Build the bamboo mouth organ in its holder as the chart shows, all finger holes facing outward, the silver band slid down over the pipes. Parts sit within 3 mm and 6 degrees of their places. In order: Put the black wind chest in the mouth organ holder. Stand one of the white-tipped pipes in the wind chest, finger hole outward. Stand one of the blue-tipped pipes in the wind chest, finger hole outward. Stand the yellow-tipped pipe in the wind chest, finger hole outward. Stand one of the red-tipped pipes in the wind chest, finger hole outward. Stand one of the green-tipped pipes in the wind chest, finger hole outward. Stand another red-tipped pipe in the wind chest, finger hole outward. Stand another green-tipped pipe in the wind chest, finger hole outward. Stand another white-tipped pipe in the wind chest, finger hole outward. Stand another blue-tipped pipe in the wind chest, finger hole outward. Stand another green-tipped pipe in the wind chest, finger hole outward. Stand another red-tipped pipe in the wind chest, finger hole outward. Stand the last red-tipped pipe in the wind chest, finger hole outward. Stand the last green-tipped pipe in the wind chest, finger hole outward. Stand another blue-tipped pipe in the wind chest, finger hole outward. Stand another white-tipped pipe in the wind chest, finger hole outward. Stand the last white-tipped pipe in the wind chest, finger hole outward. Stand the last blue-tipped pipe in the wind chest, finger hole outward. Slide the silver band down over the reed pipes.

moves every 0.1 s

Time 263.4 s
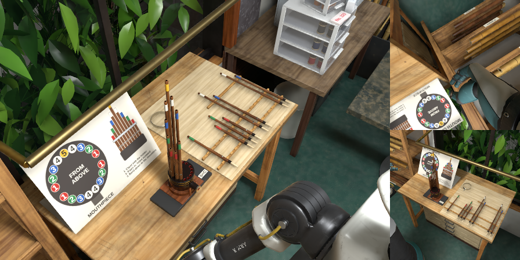C550 R421748339489531594437571469013t514533625i523561625m506561625r490541566l478539559e505731335

R502519532492486484500
R503518530492486484500
R504516529492486483500
R506514528493486483500
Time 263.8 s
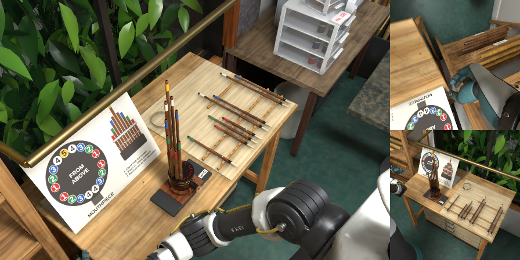C550 R421756352479545587464579451013t514533625i523561625m506561625r490541566l478539559e505728356

R507513527493487483500
R508511526493487483500
R509509525493487483500
R511507524493487483500
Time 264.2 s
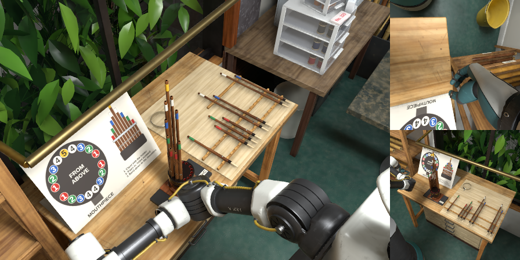C550 R424762363475558578495579439013t514533625i523561625m506561625r490541566l478539559e503717376

R512506523492487483500
R513504523492487482500
R514503524492487482500
R515501524491488483500
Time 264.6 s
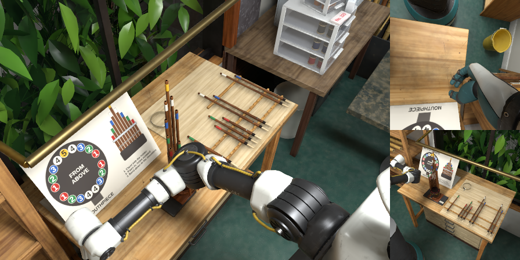C550 R430765372478571566527570434013t514533625i523561625m506561625r490541566l478539559e500699390

R515499525490489484500
R515498526489490484500
R516497527488491484500
R518497527487491485500
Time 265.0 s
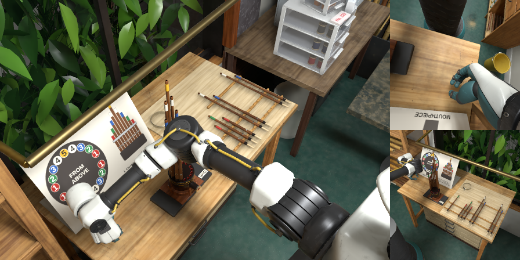C550 R436766383487585551551550430013t514533625i523561625m506561625r490541566l478539559e495679396

R520496527485491486500
R523495528484492487500
R525494527484493488500
R528493527484493489500
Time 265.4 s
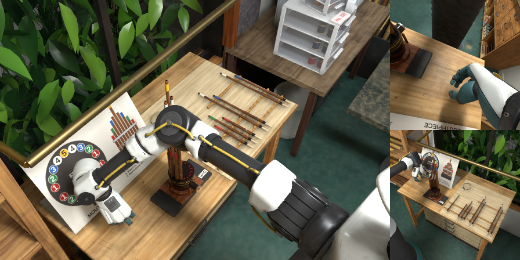C550 R445765393498595530567524429013t514533625i523561625m506561625r490541566l478539559e491668394

R532491527483492489500
R534488527482492490500
R536486525482492491500
R535482523483491491500
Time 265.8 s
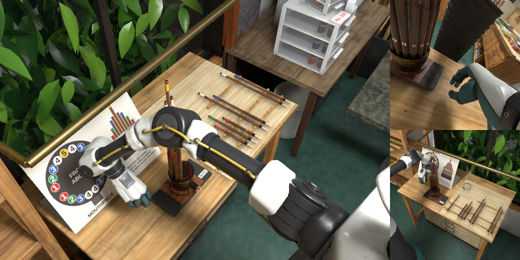C550 R457762404509600505576496436013t514533625i523561625m506561625r490541566l478539559e490665393

R532480520485491492500
R523488512491494494500
R513498504496497496500
R507502498
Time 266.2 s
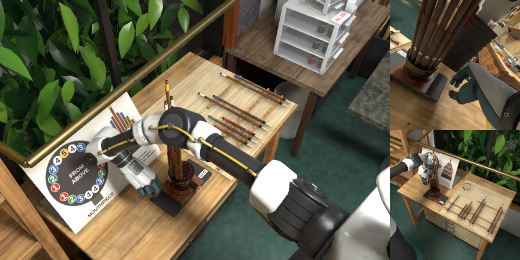C550 R464760408516599493580483443013t514533625i523561625m506561625r490541566l478539559e493670396

R506501498500499499500
hold
hold
hold
R503497498
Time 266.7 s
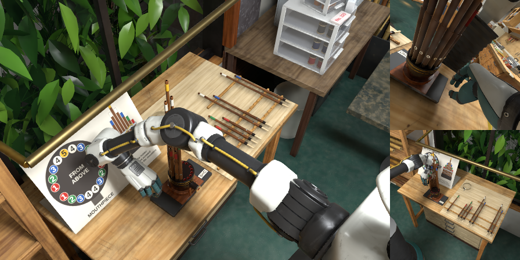C550 R465760408516598493581483443013t514533625i523561625m506561625r490541566l478539559e494671397

R502498496
R500500486500500499500
R498502472501499499500
R496505457501498499500
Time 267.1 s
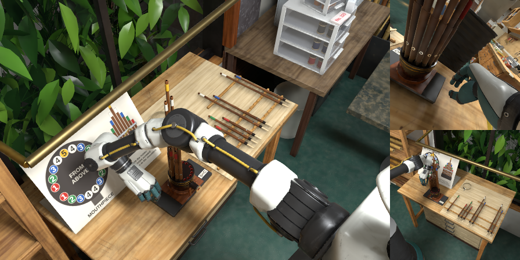C550 R464761403517598494581482444013t514533625i523561625m506561625r490541566l478539559e494672397

R495505446502497499500
R496506439502498500500
R498504437502498501500
R500501435502498501500
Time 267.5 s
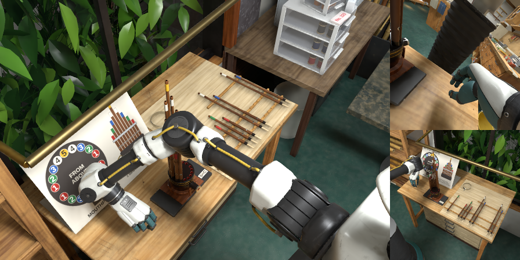C550 R462765379519598498583483446013t514533625i523561625m506561625r490541566l478539559e495677397

R501498435502498502500
R502495435502499504500
R502492436502500505500
R503488437502501505500
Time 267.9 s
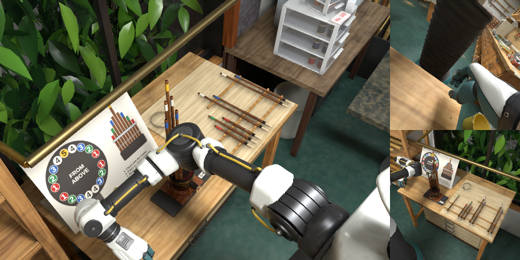C550 R462763352514599502584489448013t514533625i523561625m506561625r490541566l478539559e496687394

R503484436501502506500
R504479439501503508500
R506476441502504509500
R509473442502505509500
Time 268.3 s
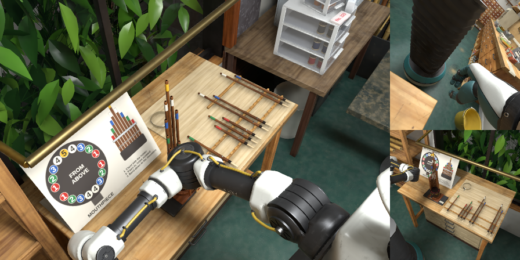C550 R463756326503600504583500444013t514533625i523561625m506561625r490541566l478539559e497699387

R511470443501507510500
R515466446500508512500
R518463450499509512500
R521463457498509512500
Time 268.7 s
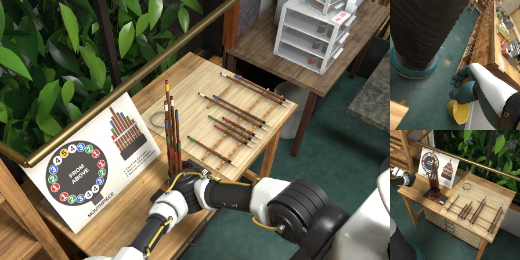C550 R467744306490599506577512437013t514533625i523561625m506561625r490541566l478539559e497711376

R522465465498508511500
R517473477498507508500
R510482486498506506500
R505490493
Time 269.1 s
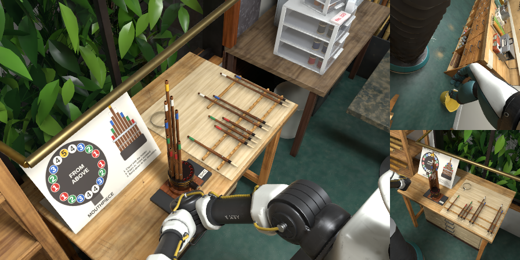C550 R474730293475597505566520427013t514533625i523561625m506561625r490541566l478539559e498719366

hold
hold
hold
hold
R501499498
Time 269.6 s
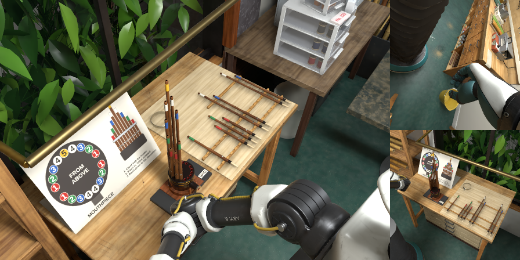C550 R474730292475597504565520427013t514533625i523561625m506561625r490541566l478539559e498720365

R501500497
hold
hold
hold
B499499500
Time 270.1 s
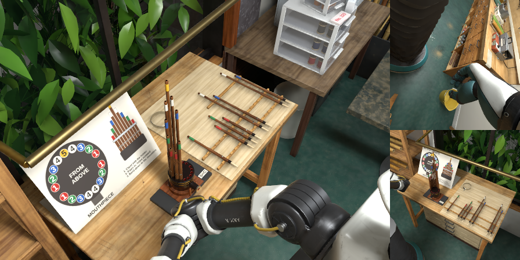C550 R474730292475597504565520427013t514533625i523561625m506561625r490541566l478539559e499721363

B496498498
B492496495
B488493492
B485490489
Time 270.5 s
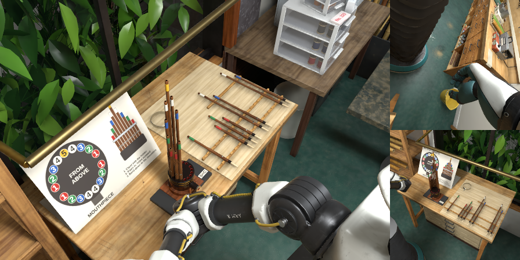C550 R475730296475597505564520426013t514533625i523561625m506561625r490541566l478539559e501720368

B480488486
B476486484
B473484482
R502498500 B470482479
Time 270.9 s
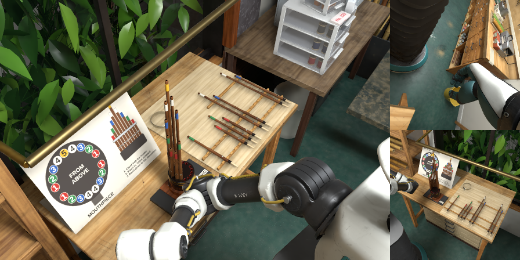C550 R478730313475597506561520423013t514533625i523561625m506561625r490541566l478539559e507720383

B466481477
B463479475
B461478474
B459477473
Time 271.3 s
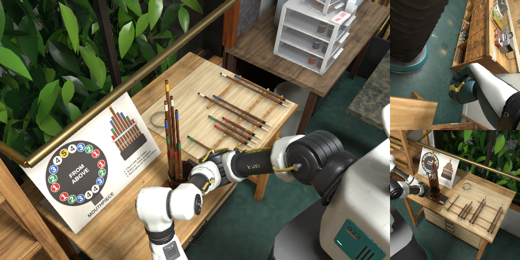C550 R485730338476597508555520419013t514533625i523561625m506561625r490541566l478539559e518720406

B456475471
B456474470
B455474469
B453474468
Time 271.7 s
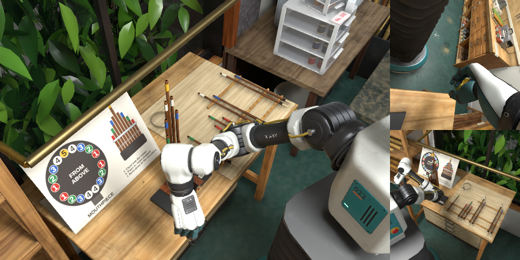C550 R495730368477597510548520414013t514533625i523561625m506561625r490541566l478539559e535720432

B452473468
B453473468
B453473468
B453473469
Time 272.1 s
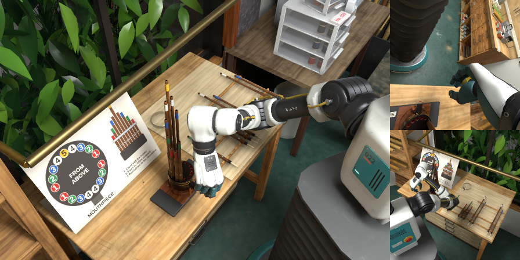C550 R509730398478597512539520410013t514533625i523561625m506561625r490541566l478539559e555721458

B455474470
B456475470
B457476471
B459477472
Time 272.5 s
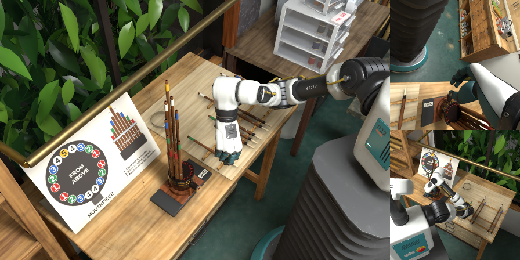C550 R523730423479597514532520407013t514533625i523561625m506561625r490541566l478539559e576721481

B463479474
B465480476
B467481478
B471483481
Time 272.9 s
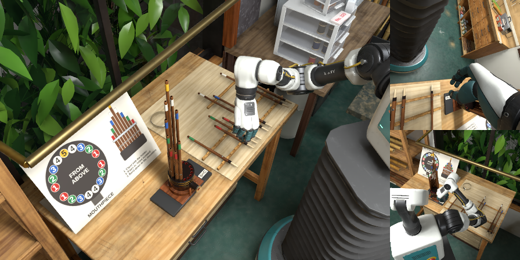C550 R538730445480597515524520405013t514533625i523561625m506561625r490541566l478539559e594721498

B475485483
B478487485
B481489487
B485491490
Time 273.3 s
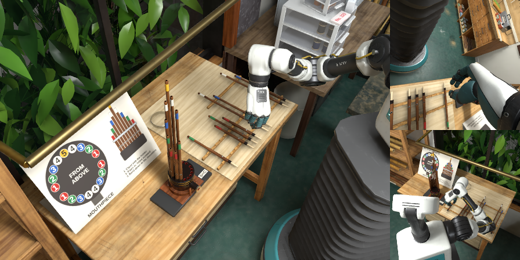C550 R548730459480597516520520404013t514533625i523561625m506561625r490541566l478539559e607721509

B490494493
B494496496
hold
hold
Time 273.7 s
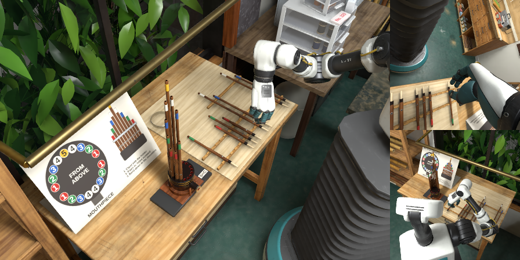C550 R553730464481597517518520404013t514533625i523561625m506561625r490541566l478539559e610721512

hold
hold
hold
R500499500500501500500
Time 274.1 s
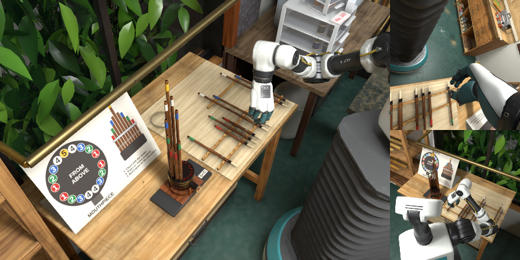C550 R552730464481597517518520404013t514533625i523561625m506561625r490541566l478539559e610720512

R492504505501505499500
R483510512502509497500
R473517519502514496500
R466521525503519495500
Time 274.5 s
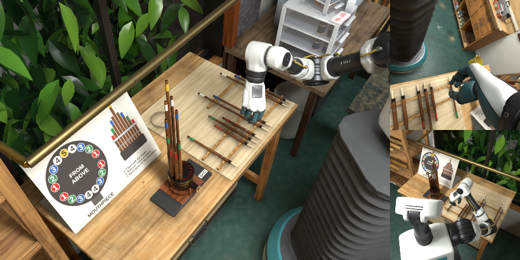C550 R547733467485597520510521403013t514533625i523561625m506561625r490541566l478539559e609722509

R464524529504522495500
R464525530504523495500
R465526530505523495500
R467525530505522495500
